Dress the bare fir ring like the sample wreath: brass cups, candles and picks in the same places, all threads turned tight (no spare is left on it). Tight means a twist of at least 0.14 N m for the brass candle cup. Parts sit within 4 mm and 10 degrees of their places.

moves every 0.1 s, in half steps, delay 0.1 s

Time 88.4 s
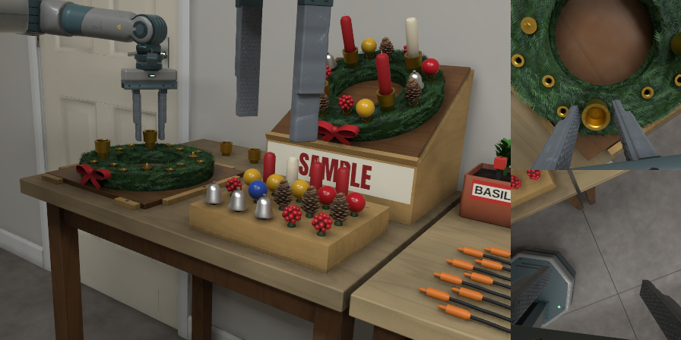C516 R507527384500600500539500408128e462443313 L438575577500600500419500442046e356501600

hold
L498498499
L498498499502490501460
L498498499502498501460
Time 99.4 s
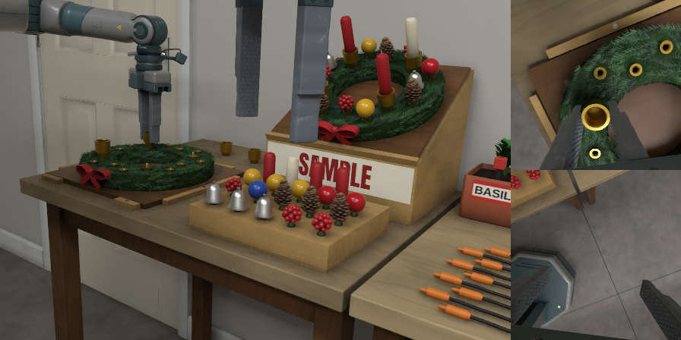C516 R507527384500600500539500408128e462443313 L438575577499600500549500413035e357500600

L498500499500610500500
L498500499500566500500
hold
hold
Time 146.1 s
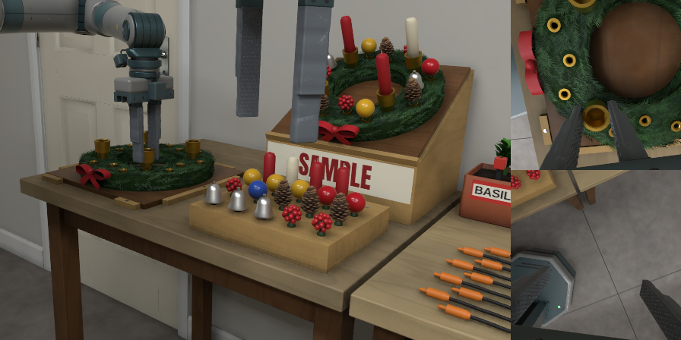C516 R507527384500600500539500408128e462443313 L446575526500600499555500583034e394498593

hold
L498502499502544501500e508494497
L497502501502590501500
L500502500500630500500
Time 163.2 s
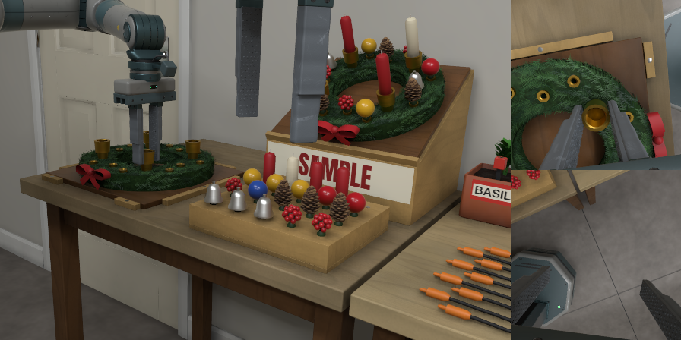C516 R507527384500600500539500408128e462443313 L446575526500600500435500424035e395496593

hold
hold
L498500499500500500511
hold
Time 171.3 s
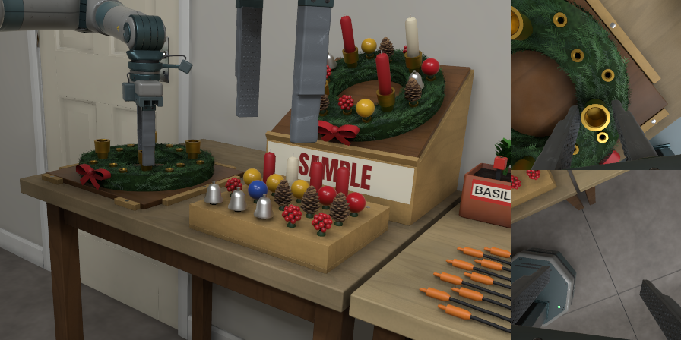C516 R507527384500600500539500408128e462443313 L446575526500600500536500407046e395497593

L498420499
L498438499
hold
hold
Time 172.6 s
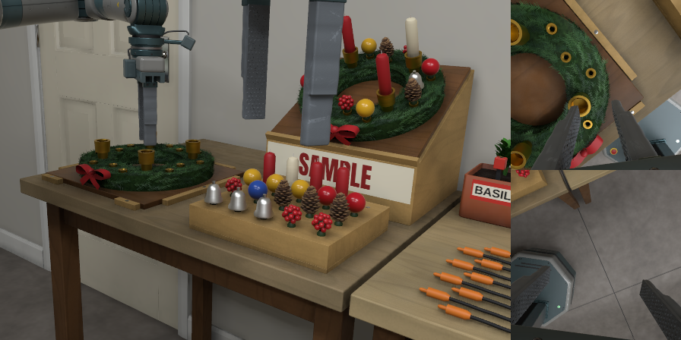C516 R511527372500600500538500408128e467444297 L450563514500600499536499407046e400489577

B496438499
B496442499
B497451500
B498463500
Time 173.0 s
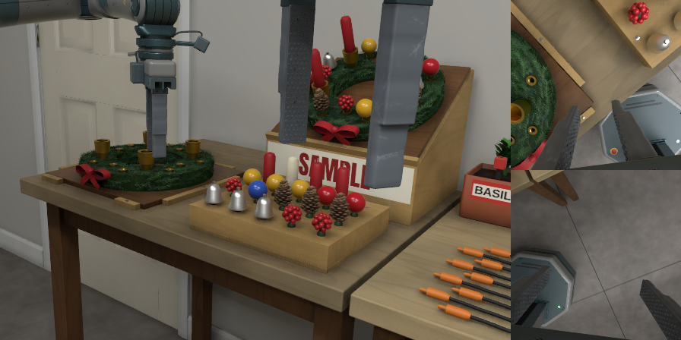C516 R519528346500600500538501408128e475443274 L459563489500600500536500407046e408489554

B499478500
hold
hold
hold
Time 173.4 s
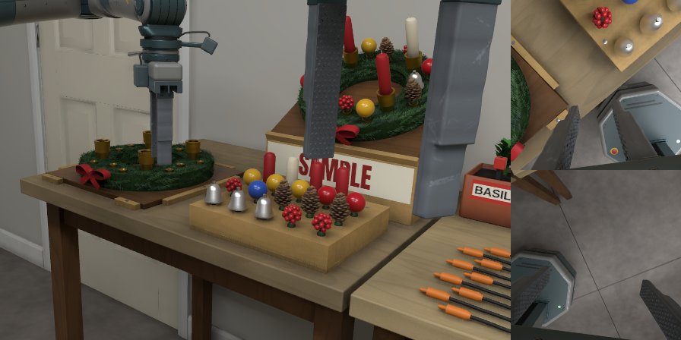C516 R522528339500600501538501408128e477443269 L462563481500600500536500407046e409490549

hold
hold
hold
hold
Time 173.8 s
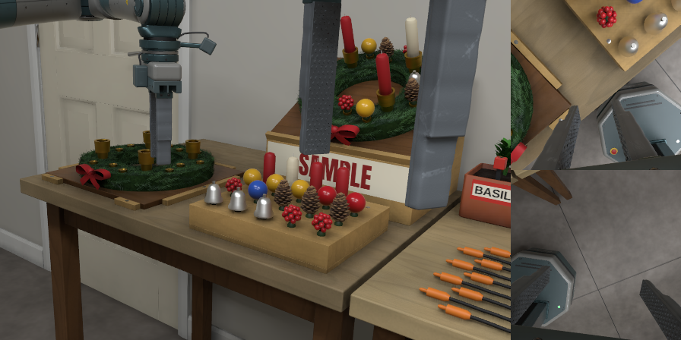C516 R522527340500600500538500408128e476443269 L461563482500600500536500407046e410489549

hold
L488500517
L476500533
L454502563
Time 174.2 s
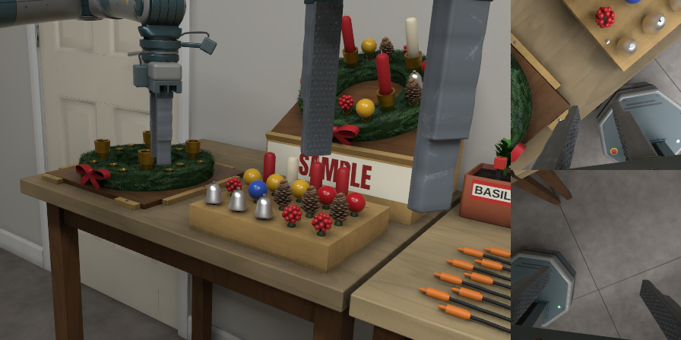C516 R522527340500600500538500408128e476443269 L461563482500600500536500407046e410490549

L436502590
L421504614
L412504627500500500504e326520532
L408504632
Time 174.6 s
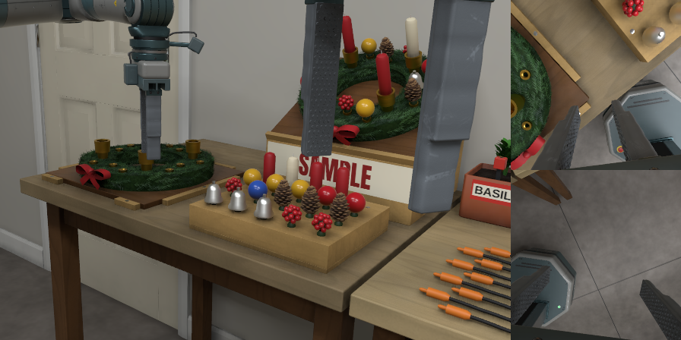C516 R522527340500600500538500408128e476443269 L453563494500600500536500407046e394492554

L408504632
L408504632
L410504633
L409504635
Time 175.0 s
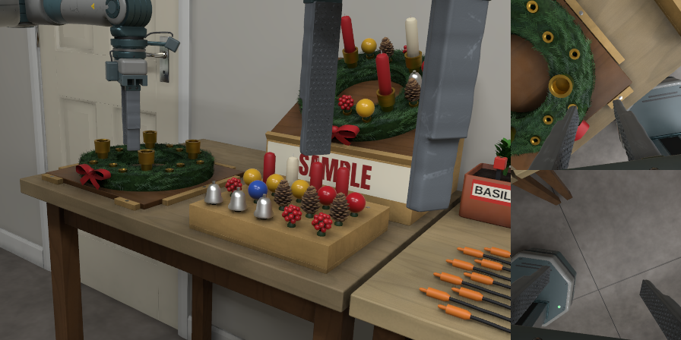C516 R522527340500600500538500408128e476443269 L438564516500600499536499407050e359497556

L407504634
L409504630
L415504622
L429502600
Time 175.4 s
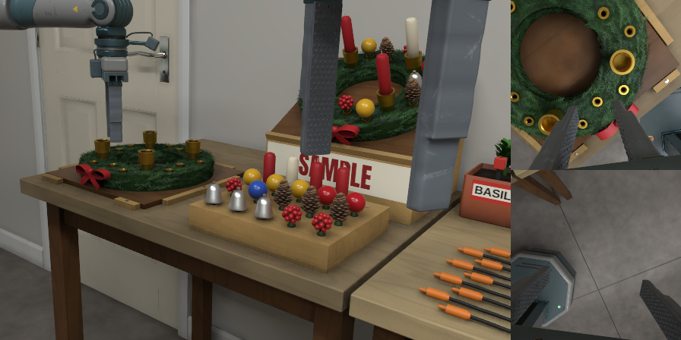C516 R521527340500600500538500408128e477443269 L424565536500600499536499407050e339501551

L448502573
L468500543
hold
hold
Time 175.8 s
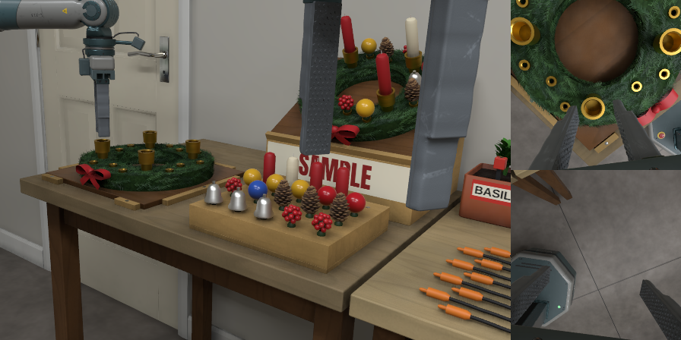C516 R521527340500600500538500408128e477443269 L417566547500600499536499407050e332501549

hold
hold
L499506497503484499500
L501514494503468499500
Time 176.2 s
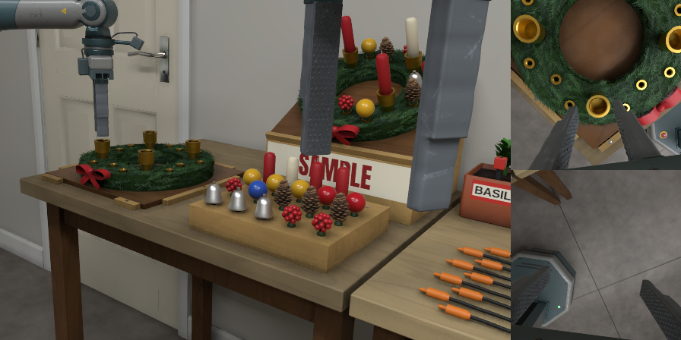C516 R522527340500600500538500408128e477443269 L416566548500600500537500407050e331501548

L501530494503456499500
L501540494500450500500
L499544497500448500500
L498542499500450500500
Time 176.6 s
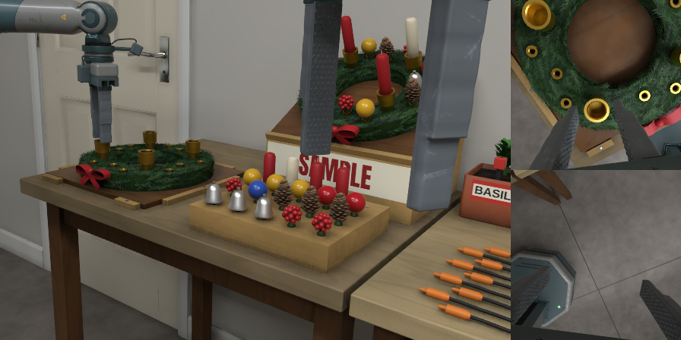C516 R522527340500600500538500408128e477443269 L416570548500600501555501417050e331502548

L498528499500462500500
hold
L501504498
L501500498501498498460
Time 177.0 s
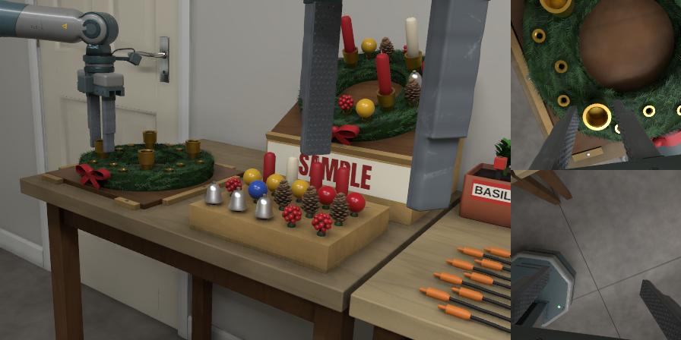C516 R522527340500600500538500408128e477443269 L416575548499600500571501429050e332502549

L499500497500500500460
L498498499500500500460
hold
L498498499
hold
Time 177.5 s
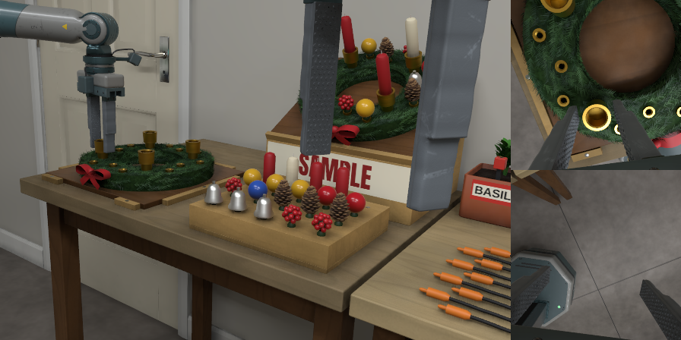C516 R522527340500600500538500408128e477443269 L416575548500600500571501429045e332502549

L498498499500500500465
hold
L498498499500506500500
L498498499500530500500
L498498499500554500500
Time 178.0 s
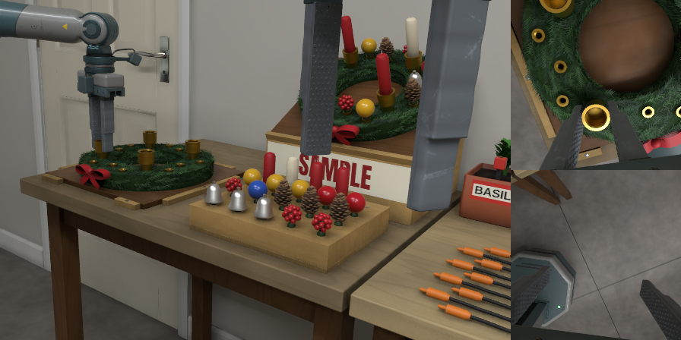C516 R522527340500600500538500408128e477443269 L416575548500600500570500429034e332502549

L498498499500554500500
hold
hold
hold
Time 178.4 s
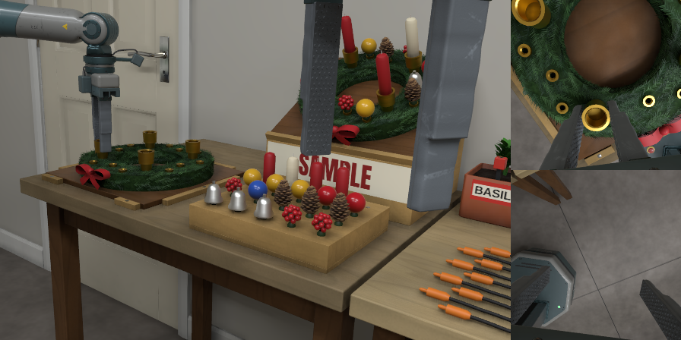C516 R522527340500600500538500408128e477443269 L416575548500600500552500415034e332502548

hold
L498498499
L498498499501504498512
hold
hold
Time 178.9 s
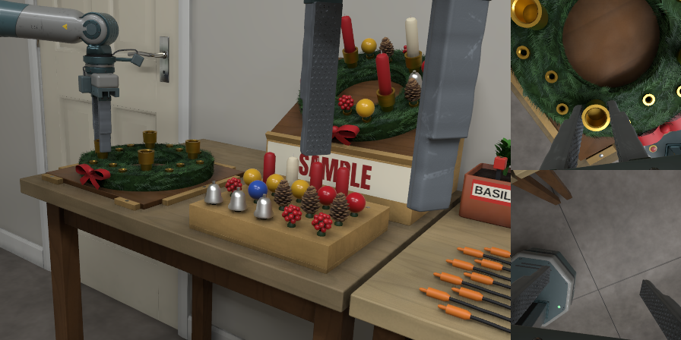C516 R522527340500600500538500408128e477443269 L416575548500600500551500414036e332502549

hold
L499496497500502500500
L499484497
L501466498
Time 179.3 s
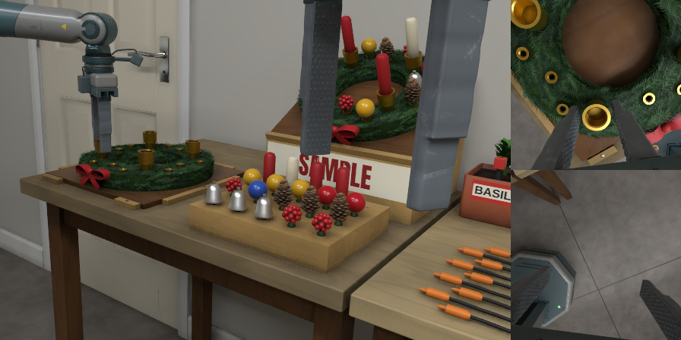C516 R522527340500600500538500408128e477443269 L416575548500600500549500413046e331502548

L510436493
L525416487500498500500
L561424471500494500500
L598446456500488500500
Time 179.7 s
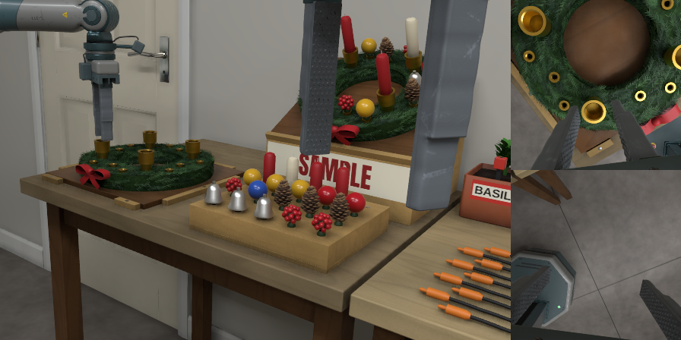C516 R521527340500600500538500408128e477443269 L420565546501600500550500413046e334501550

L626470443499484502500
L640482436499482502491
L644488433500480500500e667482524
L646488434501480498500
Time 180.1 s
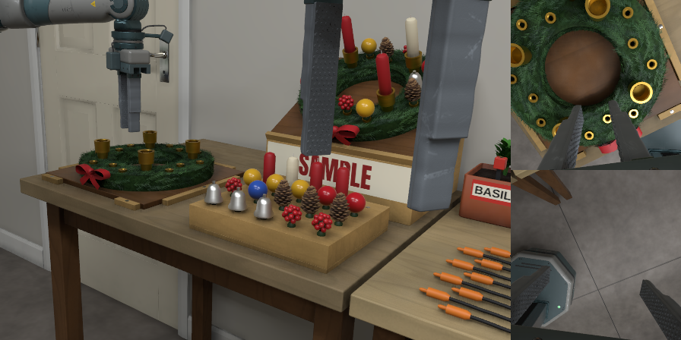C516 R522527340500600500538500408128e477443269 L440561538499600500557500418037e357499555

L646488434501478498500
L646488434501478498500
L646490434500478500500
L646490434500480500500
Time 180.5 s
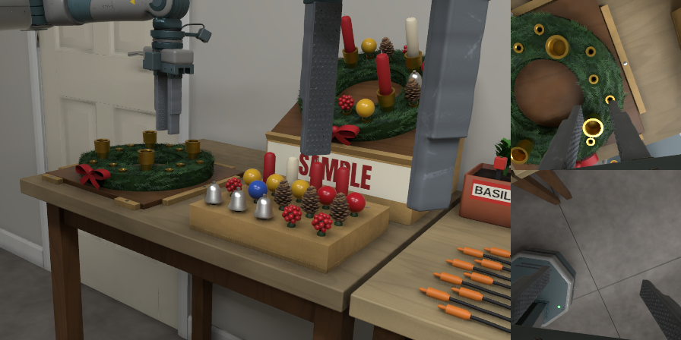C516 R522527340500600500538500408128e476443269 L462559529499600500567501425037e382496556

L646490434501480498500
L646488434501480498500
L646490434501478498500e652488450
L646490434501478498500e650484440
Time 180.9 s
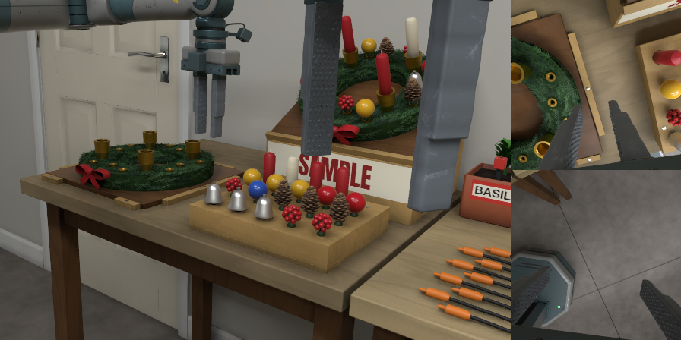C516 R522527340500600500538500408128e476443269 L485558519499600500574501433037e407495551

L640494438501482498500
L629496442501484498500
L601500455
L571504468
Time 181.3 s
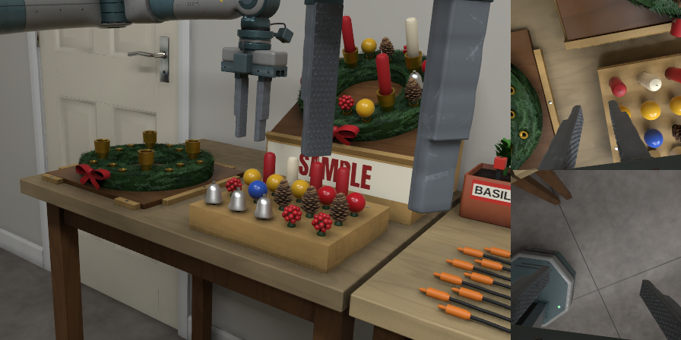C516 R522527340500600500538500408128e476444269 L504558511499600500580501440037e423493543

L539506482
hold
hold
hold
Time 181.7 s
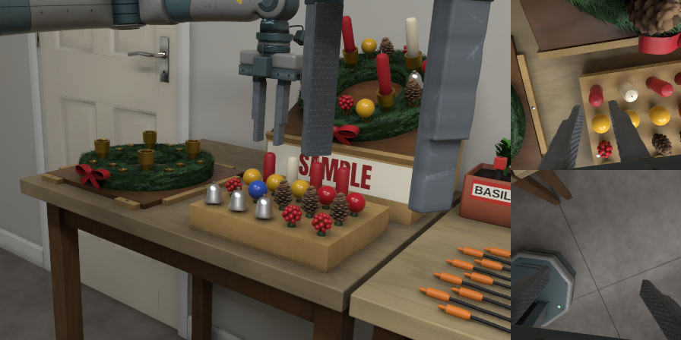C516 R522527340500600500538500408128e476444269 L511559508499600501581501441037e432493538

hold
hold
hold
L497498501
L497498503
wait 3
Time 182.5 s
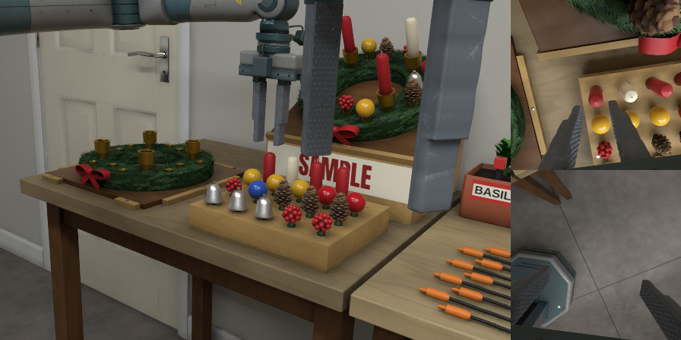C516 R522527340500600500538500408128e476444269 L511559508499600501581501441037e431494538

L502504505498500499500
L505516509
L505546509
L502572505
L499588502
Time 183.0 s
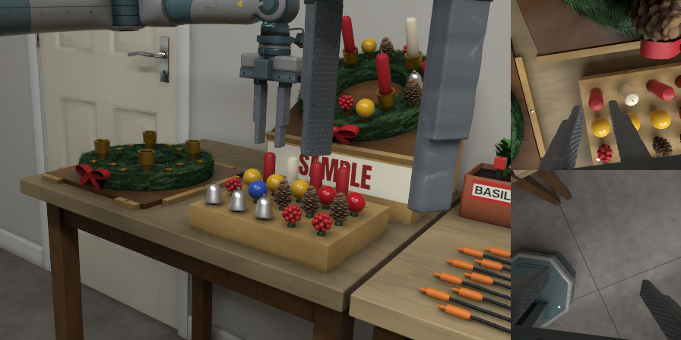C516 R522527340500600500538500408128e476444269 L511561509500600500581500441037e431495538

L499584502
L497558501
L497532501
hold
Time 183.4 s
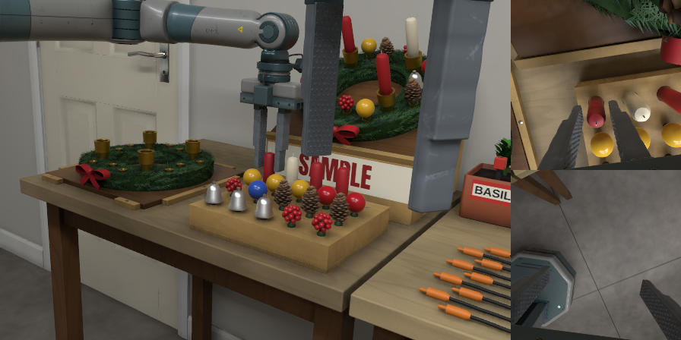C516 R522527340500600500538500408128e476444269 L512574509499600500581500441037e432502539

L498502499499500497463
hold
hold
hold
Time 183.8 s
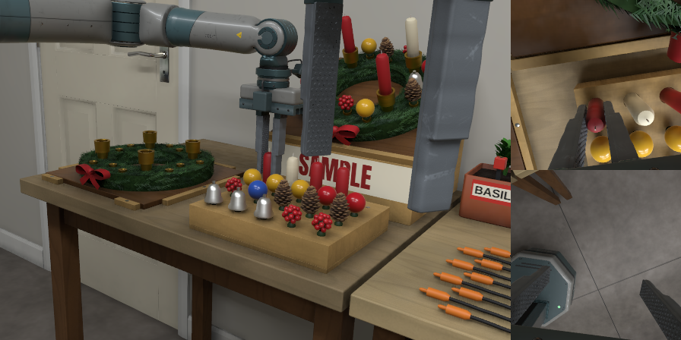C516 R522527340500600500538500408128e476444269 L512575509500600500581500441022e431502539

L497496501
L497486501
L497472501
L498452499
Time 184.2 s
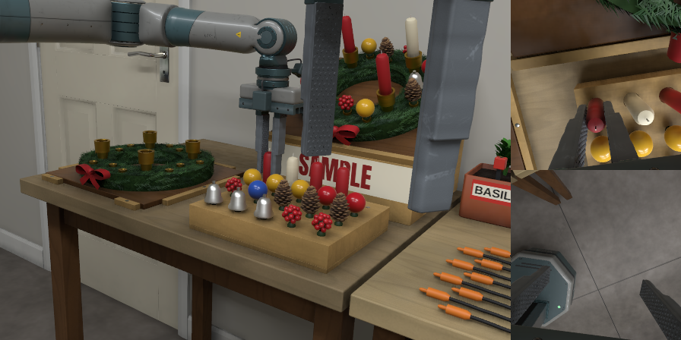C516 R522527340500600500538500408128e476444269 L512574509500600499581499441022e431502539

L498434499
L498420499
L493414506
L470420528
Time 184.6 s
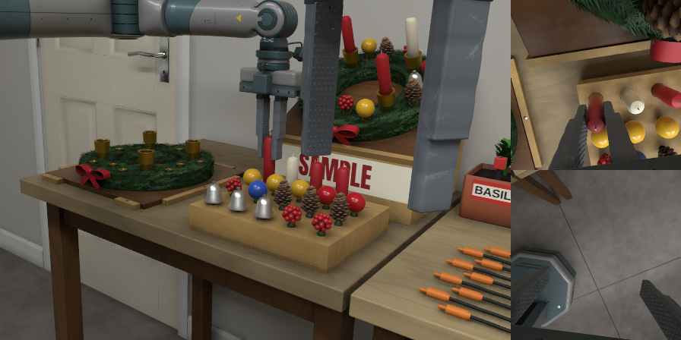C516 R522527340500600500538500408128e476444269 L512565509501600499581499441022e431499539

L441432554e444462532
L411446581500498500500e413472548
L393456597
L385464604
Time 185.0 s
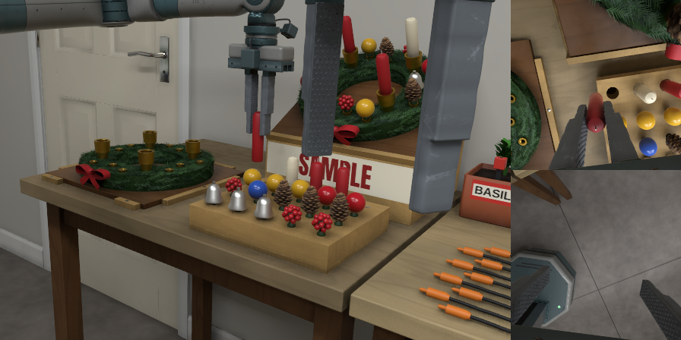C516 R522527340500600500538500408128e476444269 L503555517501600500581499441022e424493543

L385466606499498502500
L384466608
L382468607501498503500
L382470607
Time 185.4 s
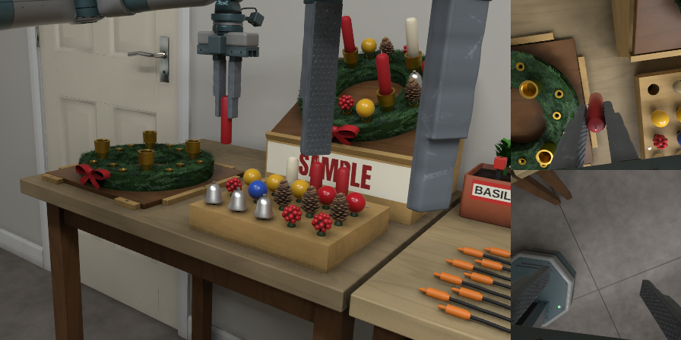C516 R522527340500600500538500408128e476444269 L484549535501600499581499442022e400492552

L382474607502498501500
L381482609500496500500e382504519
L381490609e384504514
L379496608
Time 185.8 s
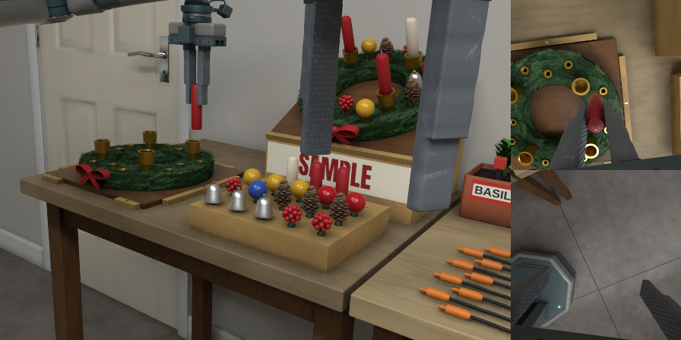C516 R522527340500600500538500408128e476444269 L468546550501600499582499443022e386492555

L379498608
L381498609502498501500
L385496606
L401498589502498501500
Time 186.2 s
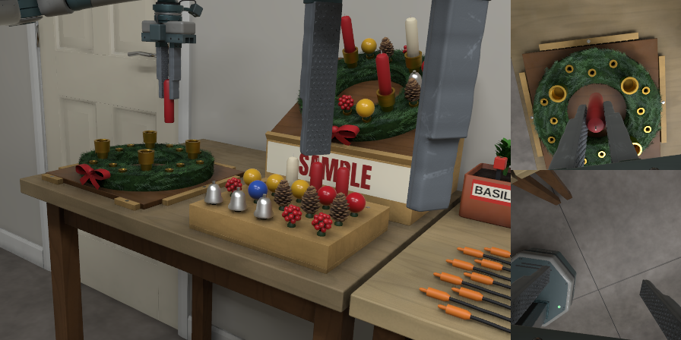C516 R521527340500600500538500408128e476443269 L448546568501600499583499444022e365495556

L423498569
L452498540
hold
L490496507
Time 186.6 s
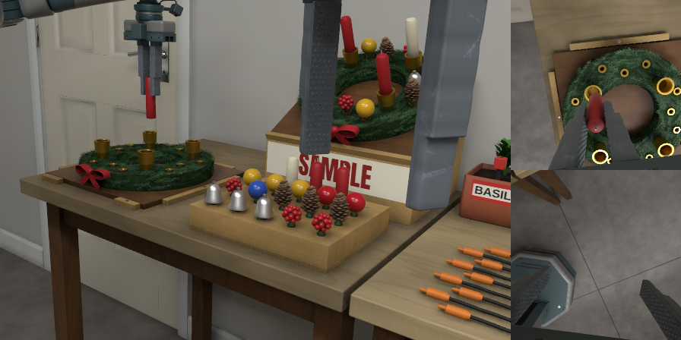C516 R521527340500600500538500408128e477443269 L438546577500600499583499444022e357496555

hold
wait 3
L499498497
L500498496
L501498494
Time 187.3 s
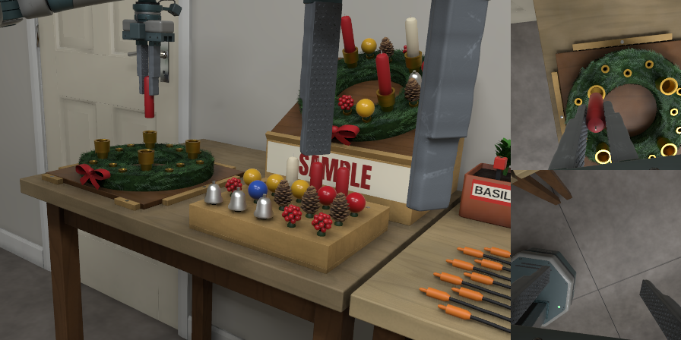C516 R522527340500600500538500408128e477443269 L438546578500600500583500444022e357496555

hold
hold
hold
hold
L498528499
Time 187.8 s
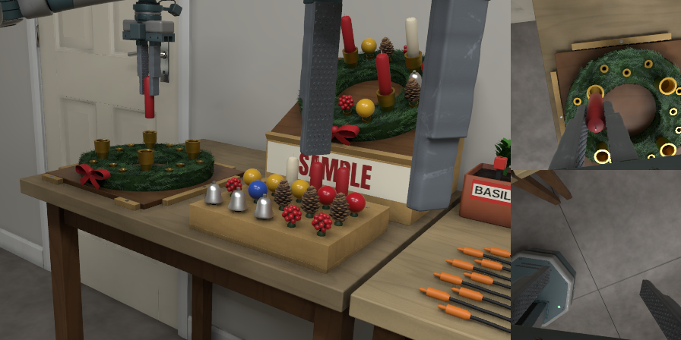C516 R522527340500600500538500408128e477443269 L438546577500600500583500444022e357496555

L498556499
L498570499
L498566499
L498554499
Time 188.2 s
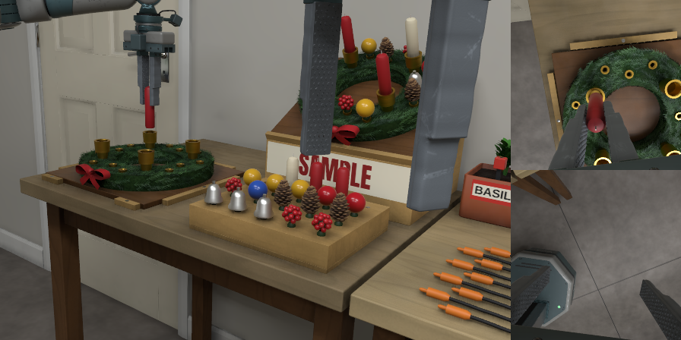C516 R522527340500600500538500408128e476443269 L438554577500600500583500444022e357497555

L498542499
L498528499
hold
L499504497
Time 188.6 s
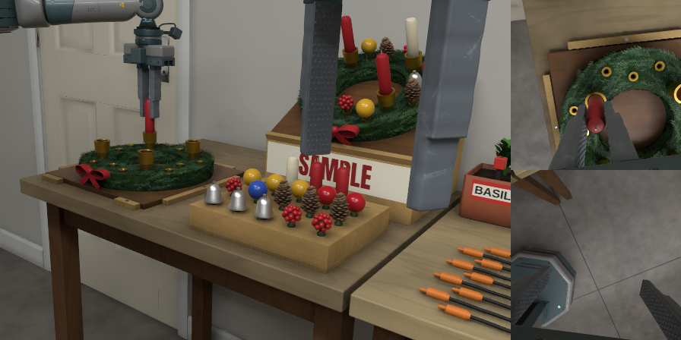C516 R522527340500600500538500408128e476443269 L438561577500600500583500444022e356499555

hold
hold
L499502497500500500512
hold
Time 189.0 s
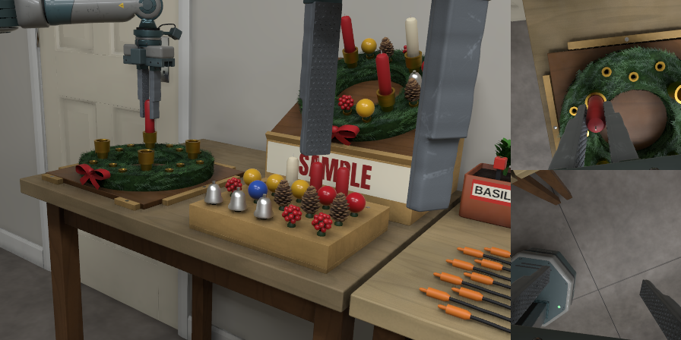C516 R522527340500600500538500408128e477443269 L438561577500600500583500444022e356499555

hold
hold
L496488498
L498474499
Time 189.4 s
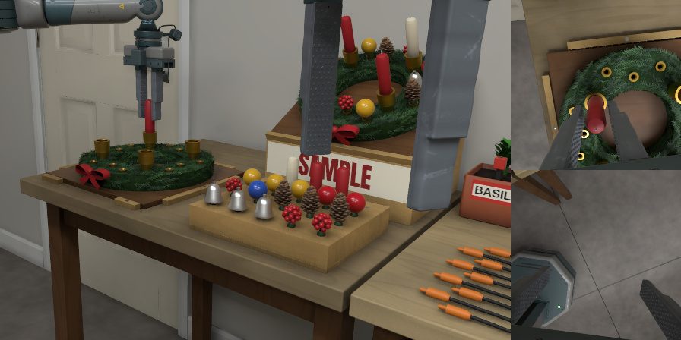C516 R522527340500600500538500408128e477443269 L438561577500600500583500444034e356499555

L498446499
L501412498e515476500
L506388492
L521378479
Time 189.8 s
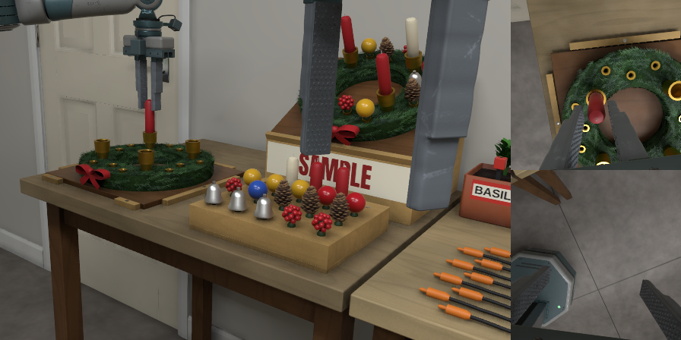C516 R522527340500600500538500408128e477443269 L438553577500600500583500444034e356498555

L544402456
L572444432
L595486411499502502500
L609512398
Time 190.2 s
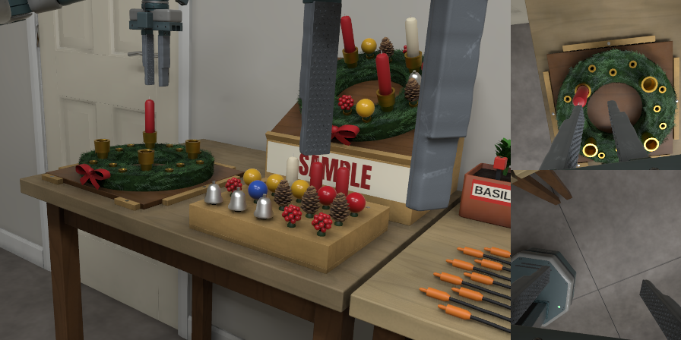C516 R521527340500600500538500408128e477443269 L445539571501600500583500444034e362493556

L615520394499502502503e608490498
L616522392500502500500e613486493
L616524392
L616526392
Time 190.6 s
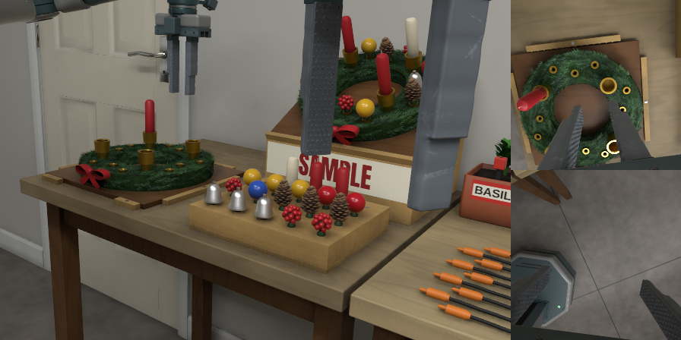C516 R522527340500600500538500408128e477443269 L463543556499600500583501444037e378492556

L617526390
L617526390499502497500
L616524392
L616524392
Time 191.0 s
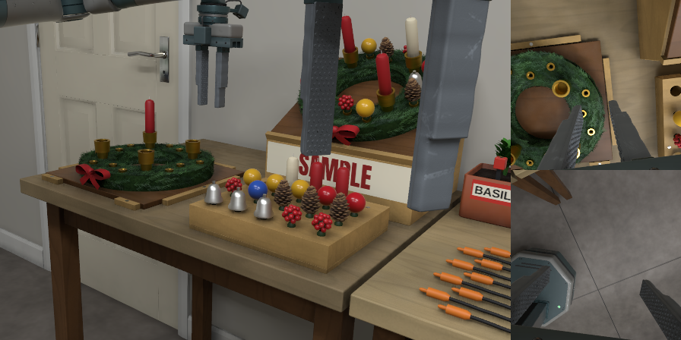C516 R522527340500600500538500408128e476443269 L481547540499600500582501443037e396491553

L616524392501502498500e631502451
L616526392500502500500e631498442
L616526392
L618526393
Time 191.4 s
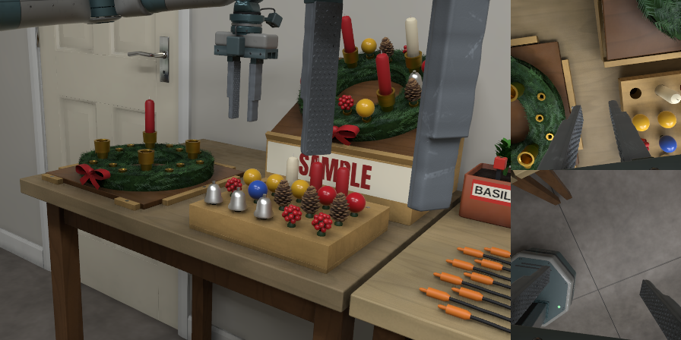C516 R522527340500600500538500408128e476443269 L499551523499600500582501442037e415491547

L618524393501502498500
L616524392
L613524395499504497500
L608522401
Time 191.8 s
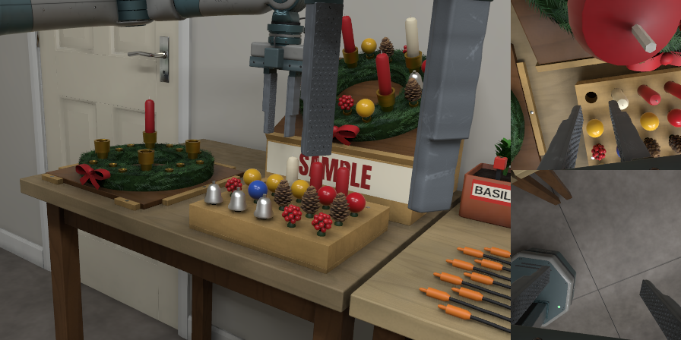C516 R522527340500600500538500408128e476444269 L518555507499600500581501442037e435492536

L592520416
L571514435
L543508458501500498500
L521504477
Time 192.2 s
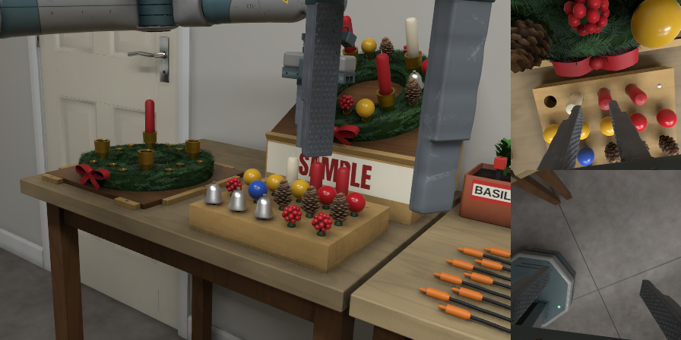C516 R522528339500600500538500408128e476444269 L533558494499600500580501441037e452494521

hold
hold
hold
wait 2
L497498503
